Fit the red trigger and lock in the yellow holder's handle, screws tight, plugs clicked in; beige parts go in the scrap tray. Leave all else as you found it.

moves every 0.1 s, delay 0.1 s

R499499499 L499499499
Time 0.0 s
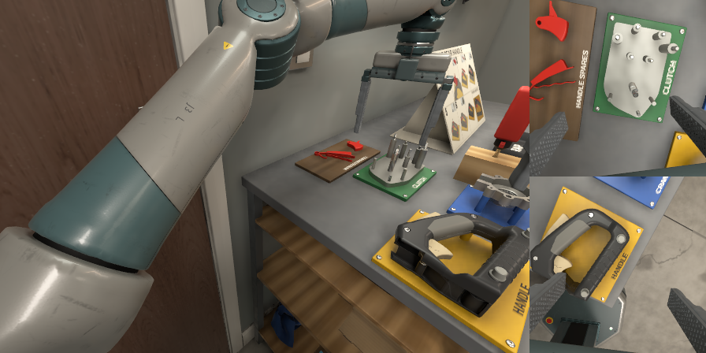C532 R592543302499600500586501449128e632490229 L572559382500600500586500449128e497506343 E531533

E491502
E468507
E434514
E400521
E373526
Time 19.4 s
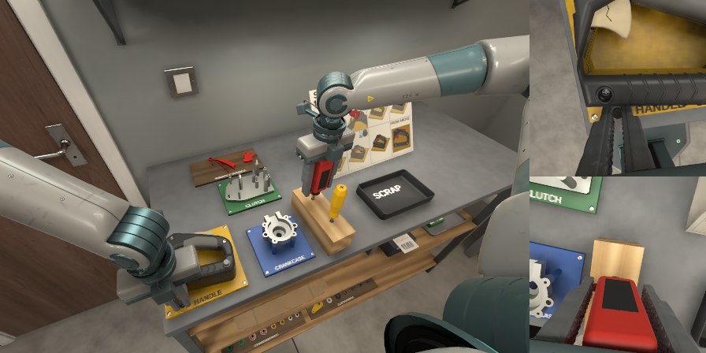C544 R536623363500600500589500545060e614533343 L455644296500600500592500539011e390523295 E476544

R498494498
R496489497
R494486495
R493487494
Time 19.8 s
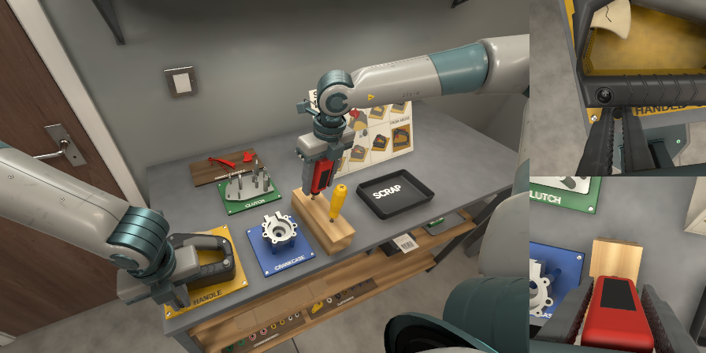C544 R535621362500600500589500545060e614532343 L455644296500600500592500539011e390523295 E476544

R494492495
hold
R499498498
hold
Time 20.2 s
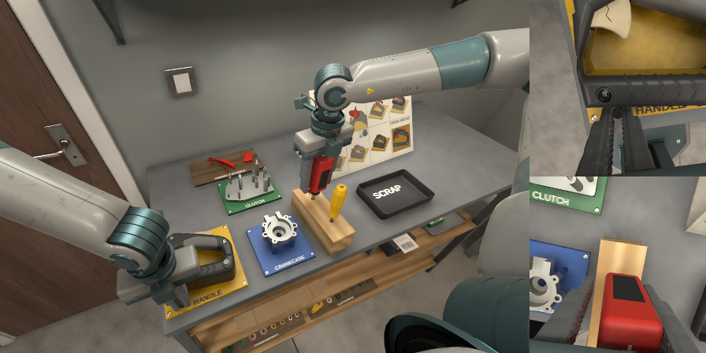C544 R533618361500600500589500545060e613531343 L455644297500600500592500539011e390523295 E476544

R500499498500500500460
R499499498500500500460e498497501
R499499498500500500460
R499499498500500500490
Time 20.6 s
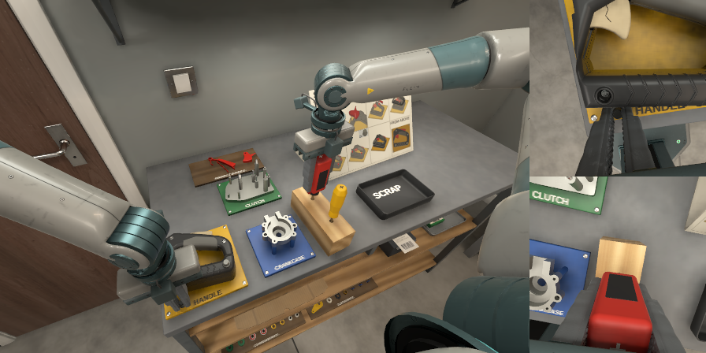C544 R534618361501600500589499545042e613530343 L455644297500600500592500539011e390523295 E476544

R499499498500500500490
R499499498500500501490
hold
hold
hold
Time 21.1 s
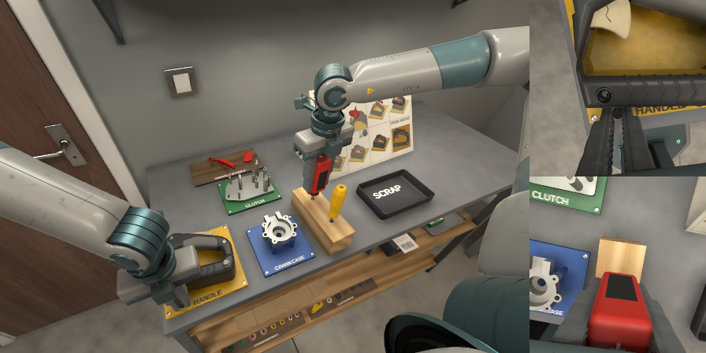C544 R534618361501600500589499545042e613530343 L455644296500600500592500539011e390523295 E476544

hold
hold
L500500499500500500519
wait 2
L499499498
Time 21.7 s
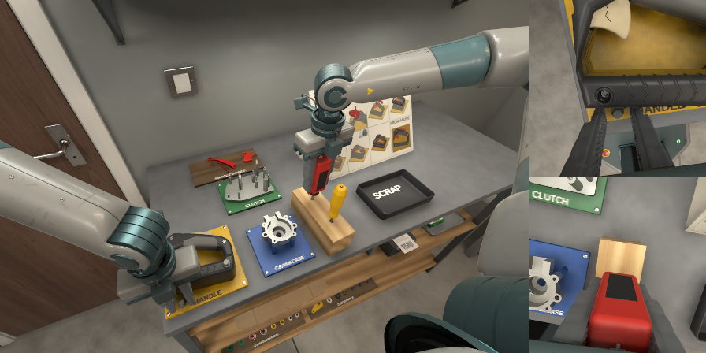C544 R534618361501600500589499545042e613530343 L455645297500600500592500539030e390523295 E476544

L499492498
L499480498
L503467500
L510458503
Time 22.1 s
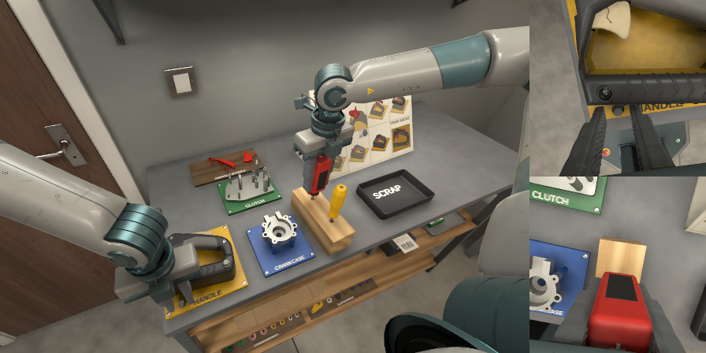C544 R534618361501600500589499545042e613530343 L455640297500600500592500539030e389519293 E476544

L523455511
L539456522e533467503
L550464531e543478512
L553476536
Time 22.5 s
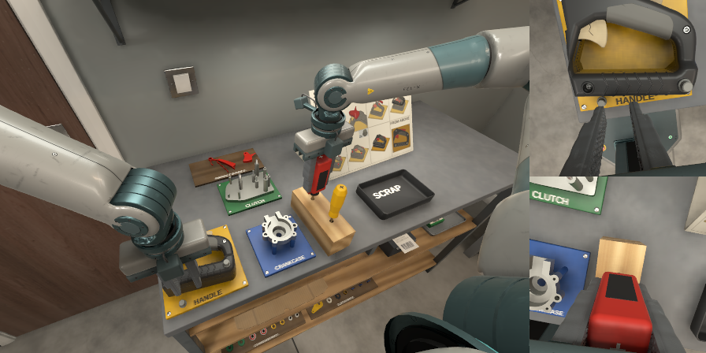C544 R534618361501600500589499545042e613530343 L466626303500600500592500539030e398508293 E476544

L545492532
L533508525
L520517515
L509521507
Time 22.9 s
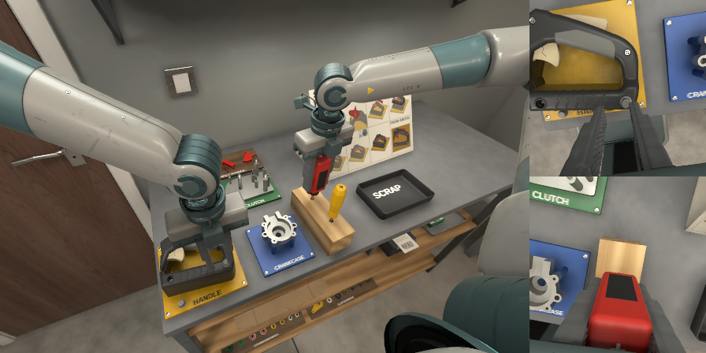C544 R533618361501600500589500545042e613530343 L478627313500600499592501539030e409510299 E476544

L503516502501500500470
hold
hold
hold
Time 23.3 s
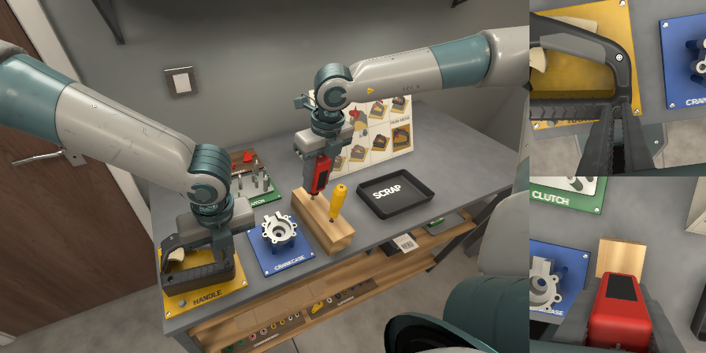C544 R533618361501600500589499545042e613530343 L479629313499600500592501539011e411513301 E476544

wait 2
L500497498
L499491498
L495485494
L488481488
L478486477e479485485
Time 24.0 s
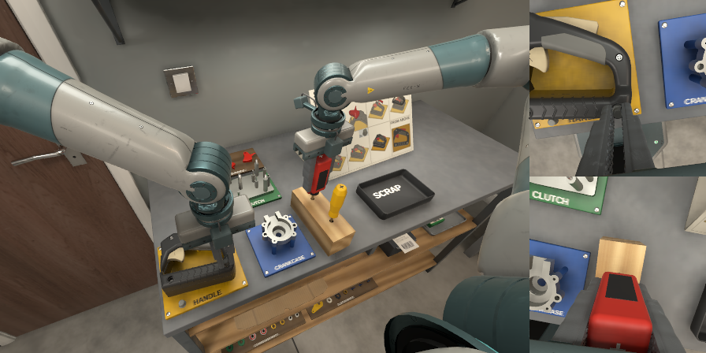C544 R533618361500600500589500545042e613530343 L478627312500600500592500539011e409510299 E476544

L470493470e474487483
L470503469
L475514474
L483528483
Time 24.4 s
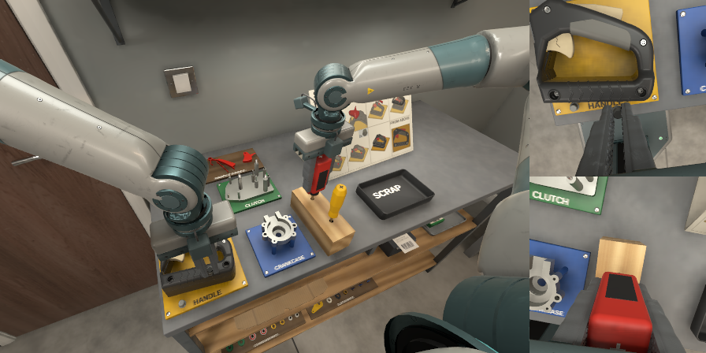C544 R533618361500600500589499545042e613530343 L470625304500600501592500538011e401507295 E476544

L491539490
L496542495
L499538497
L499528499e504523511
